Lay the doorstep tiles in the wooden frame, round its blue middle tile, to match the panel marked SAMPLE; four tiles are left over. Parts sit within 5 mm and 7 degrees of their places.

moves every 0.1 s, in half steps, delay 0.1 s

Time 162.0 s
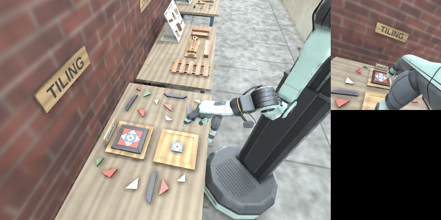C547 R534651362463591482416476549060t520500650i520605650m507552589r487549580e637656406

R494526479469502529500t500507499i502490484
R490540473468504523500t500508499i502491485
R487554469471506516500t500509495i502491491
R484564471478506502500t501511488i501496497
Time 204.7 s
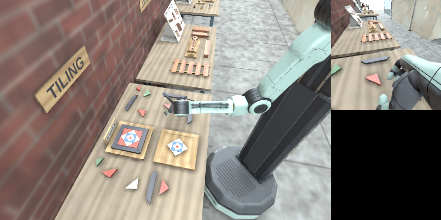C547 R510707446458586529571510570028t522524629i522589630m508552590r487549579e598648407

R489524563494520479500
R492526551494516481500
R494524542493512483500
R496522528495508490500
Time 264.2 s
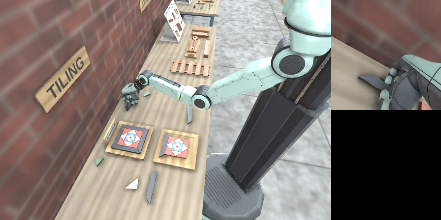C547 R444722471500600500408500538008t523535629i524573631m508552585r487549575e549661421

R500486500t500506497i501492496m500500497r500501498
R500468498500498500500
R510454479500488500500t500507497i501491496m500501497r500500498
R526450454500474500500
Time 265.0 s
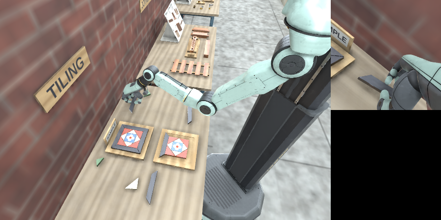C547 R454709453499600501400499504008t522535630i524572631m508553579r487550571e559670414

R555500394496438498500t501511495i502488494m500501498r500501498
R555500396496440498500
R557500394498440498500
R557500393498438498500
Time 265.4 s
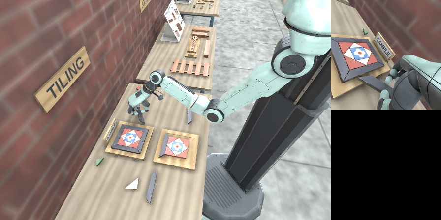C547 R464709433499600501407500464009t522535630i524572631m508554577r487551569e565674410

R555500394498438498500
R555502394496438496500t501512494m500500499r500501499
R555504394496438496500
R555502394498440498500
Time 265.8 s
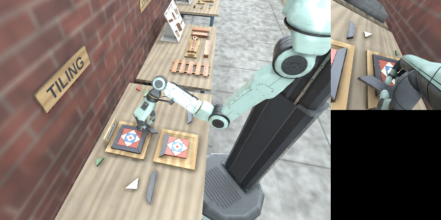C547 R477709409499600501433500426009t522535630i524572631m508554577r487551568e570677404

R550504406498448498500
R543508423498456498500
R529510446498468498500
R517512467498480498500
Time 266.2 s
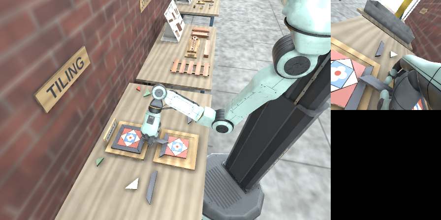C547 R488710389499600501467501406009t522535630i524572631m508554576r487552568e572679398

R507508485498490498500
R503504494
hold
R500500500498500500500
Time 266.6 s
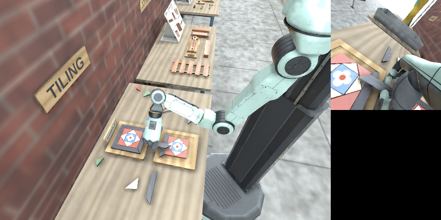C547 R490712385500600501476501403009t522535630i524572631m508554576r487552568e572679397

R500498500
hold
B494500500
B483500500
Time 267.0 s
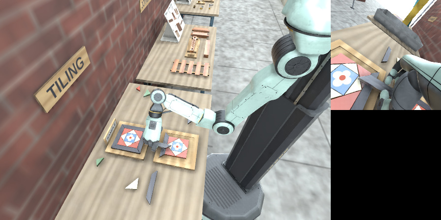C547 R490712385500600500476500403009t522535630i524572631m508554576r487552568e573679397

B470500500
B459500500
B452500500
B450500500
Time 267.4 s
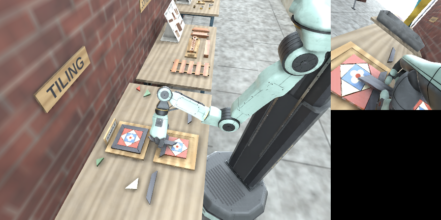C547 R503712392500600500476500403009t522535630i524572631m508554576r487552568e588679406

B452500500
B459500500
B470500500
B483500500
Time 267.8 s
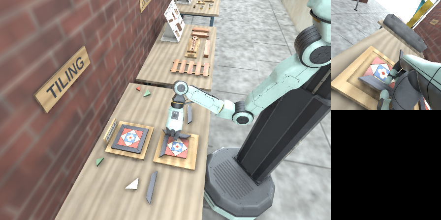C547 R520711402500600500476500403009t522535630i524572631m508554576r487552568e603679415

hold
hold
hold
hold
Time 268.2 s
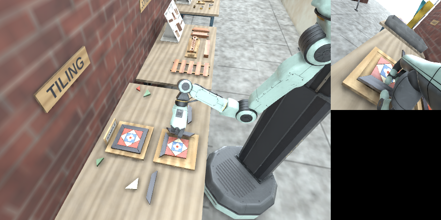C547 R522712403500600500476500403009t522535630i524572631m508554576r487552568e604679415

hold
R500500500
R498508498
R498512500
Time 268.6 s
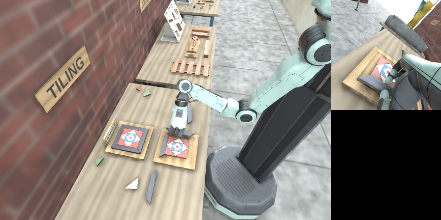C547 R522712403500600500476500403009t522535630i524572631m508554576r487552568e604679415

R500510500500498500500
R502508500
R500510500
R500512500
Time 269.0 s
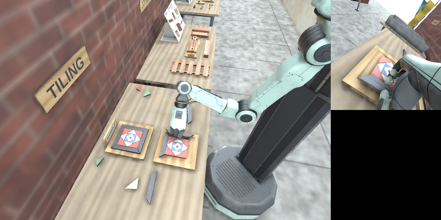C547 R522714403500600500477500403009t522535630i524572631m508554576r487552568e605679415

R500510498
R500506496
R499504494
R499502492
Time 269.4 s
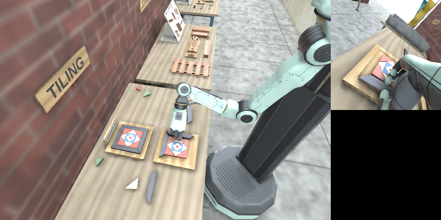C547 R522717403500600500477500403009t522535630i524572631m508554576r487552568e605679415

R499502492
R499502494
R498500496
R498500498
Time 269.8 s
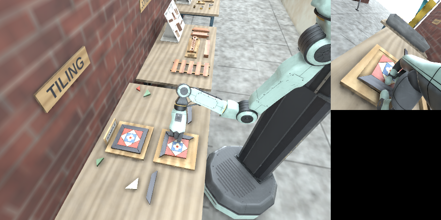C547 R522717401500600500477500403009t523535630i524572631m508554576r487552568e605679414

hold
hold
R502500500500498500500
Rt500509496i502491496
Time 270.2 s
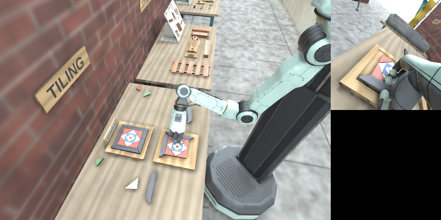C547 R521717401500600500477500403009t523535630i524572631m508554576r487552568e605679414

R502500500500498500500t500503499i501497499
Rt500499500i500501500
hold
Rt500498500i499502500
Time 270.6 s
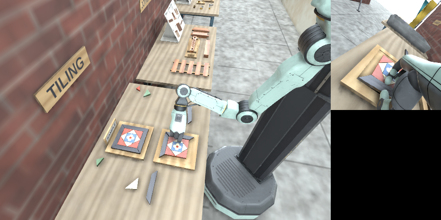C547 R522717401500600500478500402009t522535630i524572632m508554576r487552568e605679414

hold
Rt500497500i499504500
Rt500497500i499505500
Rt500499500i499505500
Rt500501500
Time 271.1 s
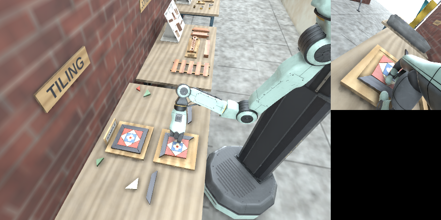C547 R522717401500600500478500402015t522531630i523577631m508554576r487552568e605679414

hold
Ri500501500
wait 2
R500496500i500499500
R498482498500502502500i500498500
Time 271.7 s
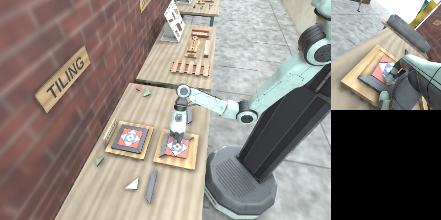C547 R522717401500600500478500402015t522533630i523579631m508554576r487552568e605679414

R495466492500506504500t500498500i500502500m500499504r500498504
R487458469497520510500t500498499i500504499m500500507r500499506
R477458446494536518500m500500507r500499506
R466462425492548523500m500500507r500499506
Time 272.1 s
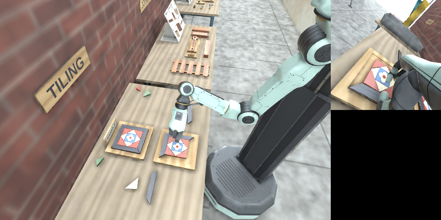C547 R518709394492600499464496407018t522531629i523582630m508553582r487551573e609681412

R459468414486556525500m500499506r500498505
R457478412482560521500m500499505r500498505
R457486412479558516500
R461492418481552510500
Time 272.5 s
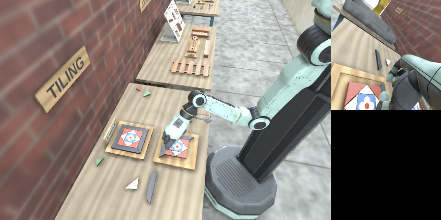C547 R508703375477597494429479433018t522531629i523582630m508552589r487548579e619683406

R464496427484548503500
R464500429484544499500
R462504430486542495500
R464510433491542489500
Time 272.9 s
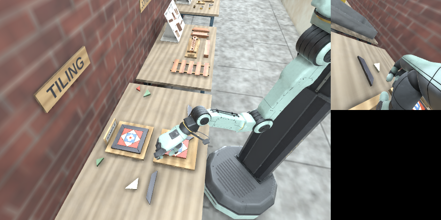C547 R500703360477597492410476463018t522531629i523582630m508552589r487548580e617683402

R462510432493542485500
R460516430498544482500
R458524426500548478500
R460530428502546480500
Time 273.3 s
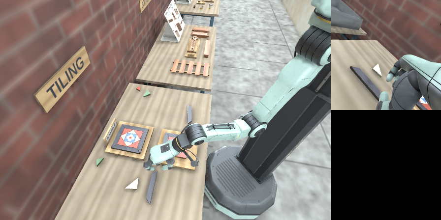C547 R492707344489599495401489497018t522531629i523582630m508552589r487548580e602677390

R467536441506538482500
R476538454507530485500
R486532473505518492500
R493522487502508498500
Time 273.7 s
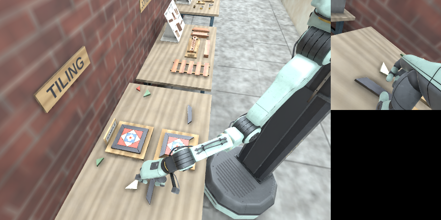C547 R486715334500600500402500520018t522531629i523582630m508552589r487548580e590668378

R498512496
R500502500
hold
hold
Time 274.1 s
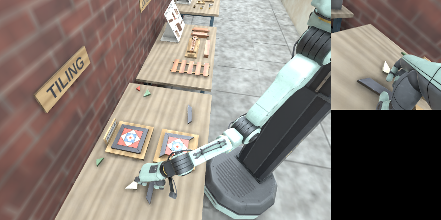C547 R486716334500600500402500521018t522531629i523582630m508552589r487548580e589668377

R500510502
R502518504
R502520504
R500518500
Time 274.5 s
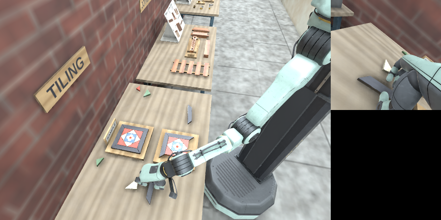C547 R486720334500600500402500521018t522531629i523582630m508552589r487548580e590668378

R500512500
R500506500
R500504500
hold
